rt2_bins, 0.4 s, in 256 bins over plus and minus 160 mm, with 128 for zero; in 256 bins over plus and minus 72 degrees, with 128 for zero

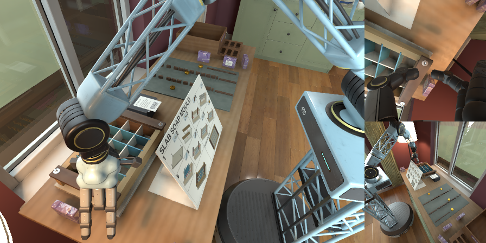R 761 250 147, 1 0 -100, -15 99 0, 25, tips 0 -26 158, 30 121 160, 0 23 160, -30 122 159. Base. Camera 549 500 726, 4 -70 -72, -99 -12 6

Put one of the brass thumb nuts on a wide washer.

0 128 128 132 128 128 128 213 128 128 128 128 128 128 128 128 128 128 128 128 128 128 128
